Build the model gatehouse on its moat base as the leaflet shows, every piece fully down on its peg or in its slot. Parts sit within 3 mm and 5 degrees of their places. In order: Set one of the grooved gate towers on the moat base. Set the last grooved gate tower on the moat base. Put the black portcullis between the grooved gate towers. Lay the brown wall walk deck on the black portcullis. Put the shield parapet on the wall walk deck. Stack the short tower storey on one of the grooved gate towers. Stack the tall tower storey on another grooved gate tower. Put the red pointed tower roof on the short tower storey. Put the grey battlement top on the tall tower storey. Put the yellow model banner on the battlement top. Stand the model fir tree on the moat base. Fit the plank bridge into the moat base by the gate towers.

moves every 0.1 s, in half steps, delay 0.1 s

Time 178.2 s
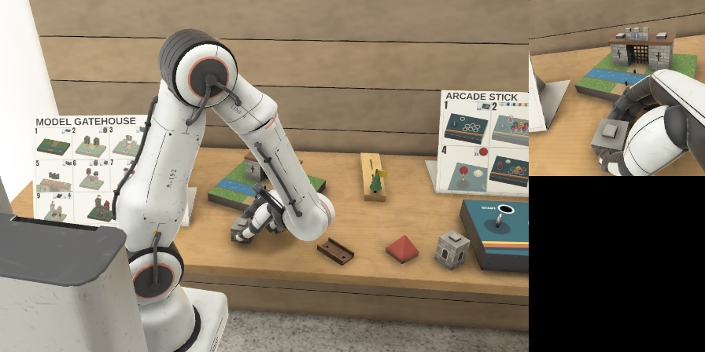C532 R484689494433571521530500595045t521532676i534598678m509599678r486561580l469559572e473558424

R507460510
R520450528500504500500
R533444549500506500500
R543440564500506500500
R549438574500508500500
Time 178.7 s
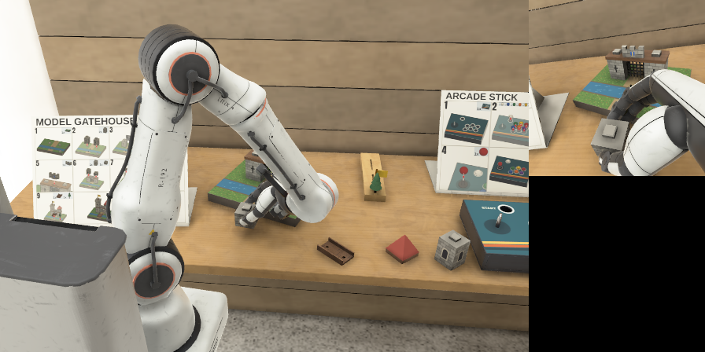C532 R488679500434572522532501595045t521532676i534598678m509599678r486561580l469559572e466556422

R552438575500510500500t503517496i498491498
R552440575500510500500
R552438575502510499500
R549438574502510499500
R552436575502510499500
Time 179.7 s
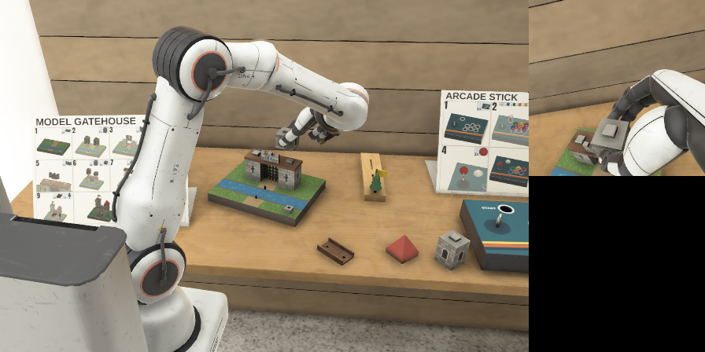C532 R516647541437572530546503589045t522532676i533598678m509598678r486561580l469559572e471560432

R505562506
R500544500
R501524497
R501504497501502497500
hold
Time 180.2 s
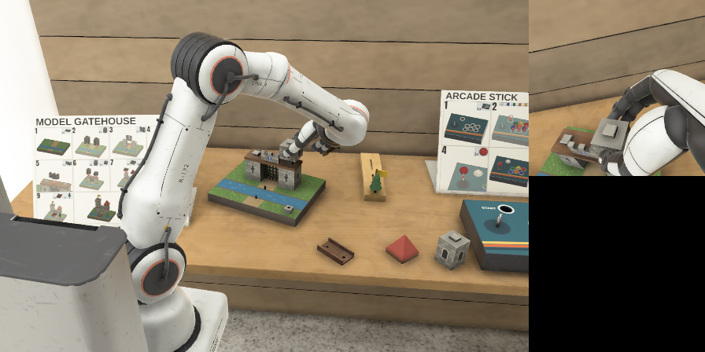C532 R518659544438572532548502588045t522532676i533598678m509598678r486561580l469559572e476563436

hold
R496510500502500499500
R494516501502498499500t501517497
R496516500
R498508501
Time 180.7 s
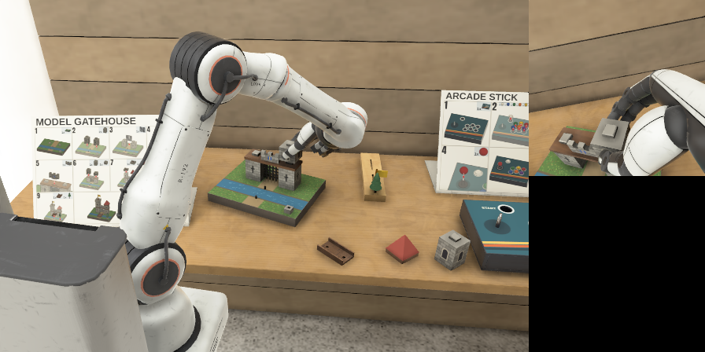C532 R517660544439572533548501588045t522532676i533598678m509598678r486561580l469559572e476563436

R499508498
R499510498
R499510498
R500510500
R500510500
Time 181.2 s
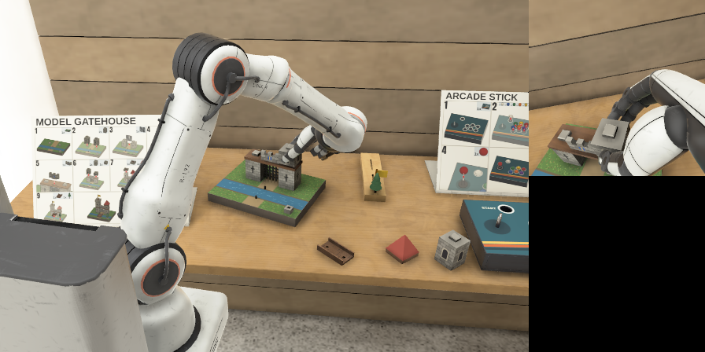C532 R517662544439572533548501588045t521532676i533598678m509598678r486561580l469559572e477563437

R500508500
R499504498
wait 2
Rt500509499i500496500m500496499
Rt500499500i500499500m500499500
Ri500501500m500501500
Rt500499500i500502500m500502500
Rt500499500i500502500m500502500
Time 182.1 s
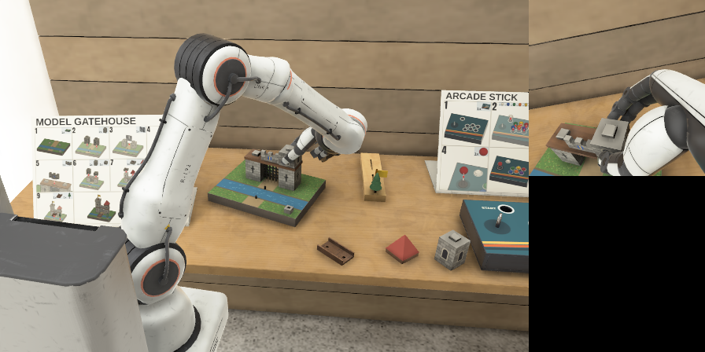C532 R517664544439572533548501588049t522530677i534600678m509600678r486561580l469559572e478564437

Rt500497500i500503500m500503500
Rt500494500i500506500m500507500r500497504l501498504
Rt500496500r500496505l500498505
Ri500504500r500498508l501498508
Rr500499505l501498506
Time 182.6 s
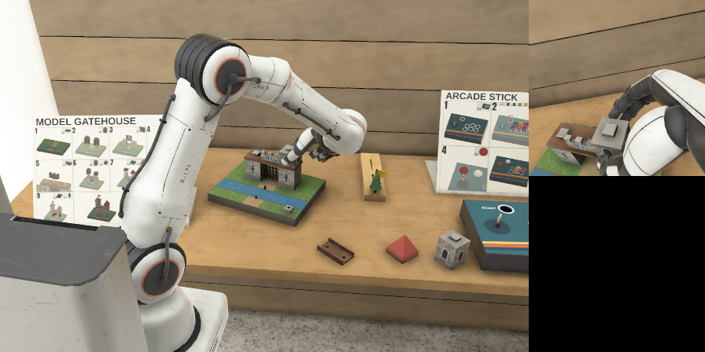C532 R517664544439572533548501588060t521525677i534606678m509607678r486558584l469557576e478564437

Rl500500504
Rr500500503l500500502
Rr500500503l501500503
Rr500500503l501500502
Rr500500503l501500502
R502494499
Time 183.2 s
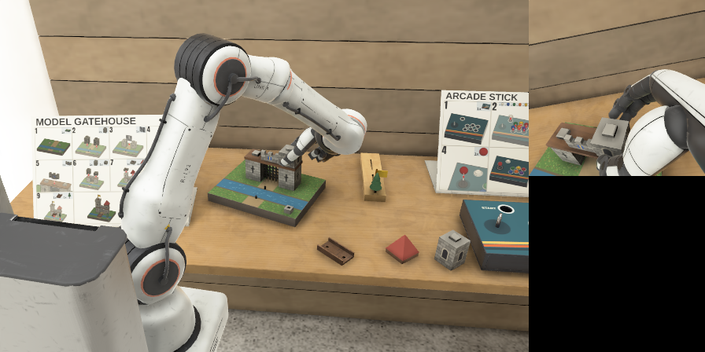C532 R517664544439572533548501588062t521525677i534608678m509608678r486557592l470556584e478564437

R505478496
R508458494
R511442491502502499500
R528450474499504498500t500495500i500505500m500505500
R556474448496508495500
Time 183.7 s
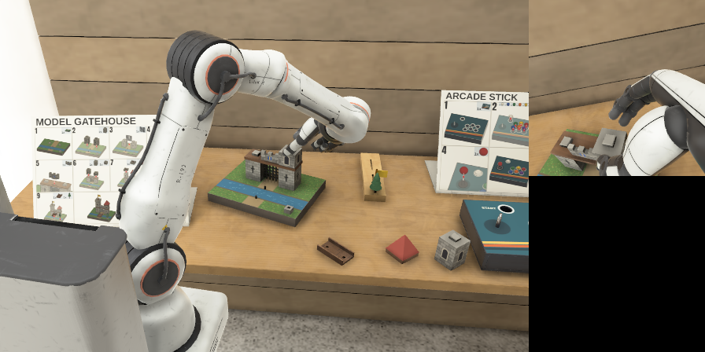C532 R520654543440572534549500587062t522525677i534608678m509608678r486557593l470556585e475562435

R574500431495512494500
R577512427497512493500
R578516425495512494500
R580516424495512494500
R579516427495510494500
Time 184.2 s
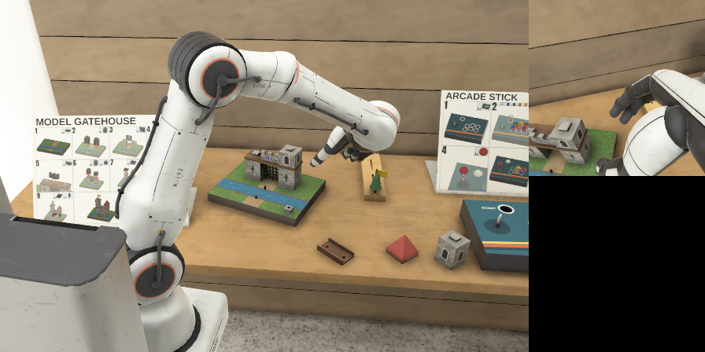C532 R542654523449577538559500581071t521520677i534612678m509613678r486557593l470556585e477561427

R579518427495510494500
R577516428493512494500
R579516427493512494500
R578516429495512494500
R577518428494512492500
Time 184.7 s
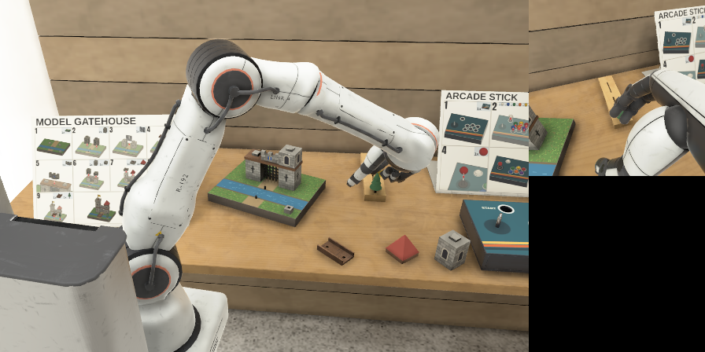C532 R565659503457581539568500574071t521520677i534612678m509613678r486557593l470556585e485563423

R577514428492512493500
R579516427493512494500
R579516429493512494500
R578516429492512493500
R577516428492512493500
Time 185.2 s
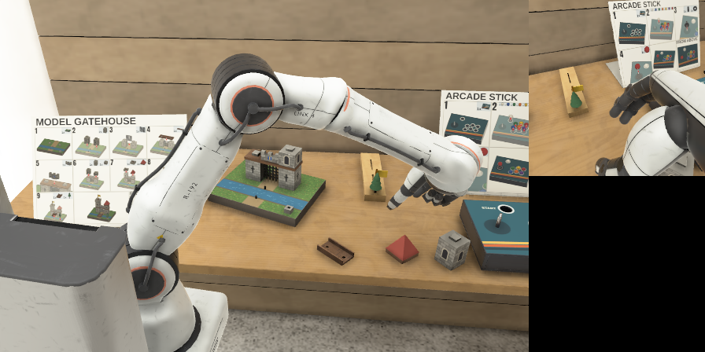C532 R586662484465585539575501566071t521520677i534612678m509613678r486557593l470556585e493568418

R579516427493512494500
R578514429495512494500
R578516429493514494500
R579516429492514493500
R578516429492512493500
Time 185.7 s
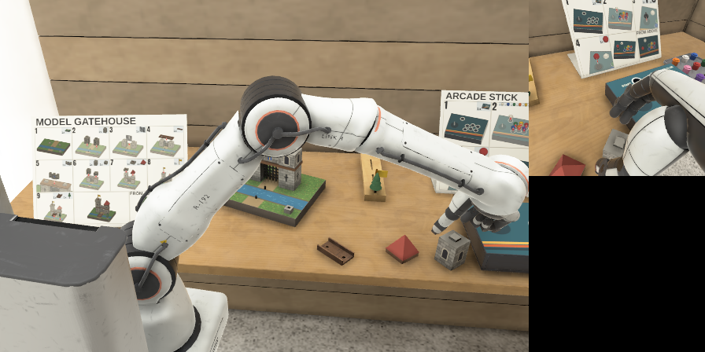C532 R606666466472588538582501558071t521520677i534612678m509613678r486557593l470556585e502574414

R558512445495510494500
R527506477
hold
hold
hold
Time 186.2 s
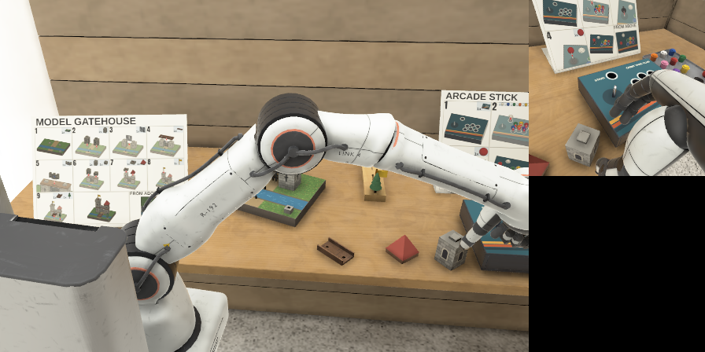C532 R617668456477590537585500553071t521520677i534612678m509613678r486557593l470556585e508580410

hold
hold
hold
R496500502
hold
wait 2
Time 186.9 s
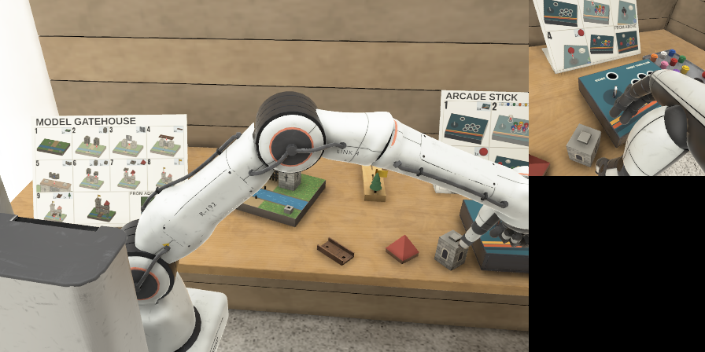C532 R617668457477590536585500553071t521520677i534612678m509613678r486557593l470556585e507579410

R491522513
R482542528
R478550534
R477546532
R480542529498502501500
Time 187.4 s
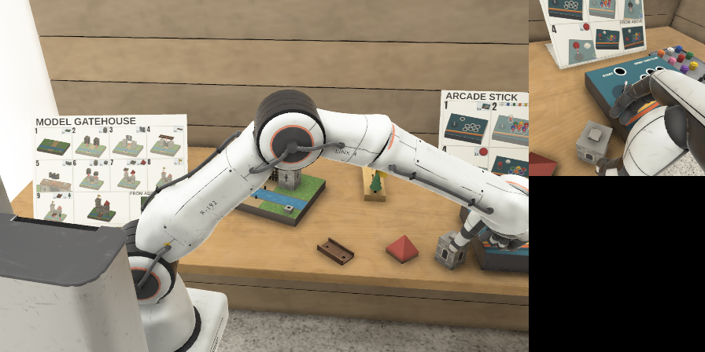C532 R613676462477590536585500553071t521520677i534612678m509613678r486557593l470556585e507579412

R483536525
R487528519500500500500
R489526514m499503500
hold
R494518505t500506500i500495500m499497501
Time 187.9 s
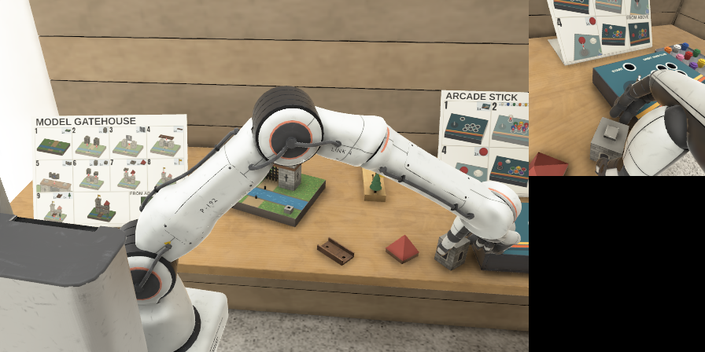C532 R610682467479591537585499552070t521520677i534612678m510610677r486557593l470556585e507579415

Rt500506500m499497501
Rt500505500i500494500m499497501
Rt500504500i500494500m499496501
Rt500504500i500494500m499497501
Rt500504500i500494500m499496501
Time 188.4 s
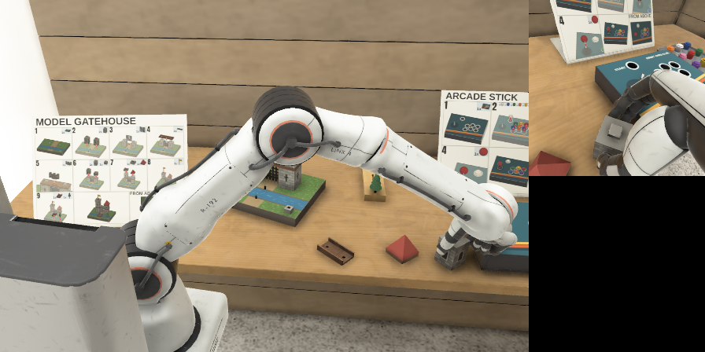C532 R609683468478591536585499553055t522527677i534604678m510603678r486557593l470556585e507579415

Rt500504500i500494500m499495500
Rt500504500i500494500m500499500
Rt499500500i500498500m500499500
Rt500507499i499496499m500497499r500500499l500500498
Rt501514497i499493498m499493498r500500496l500500496
Rt501518496i499491497m499492497r500500496l501500496
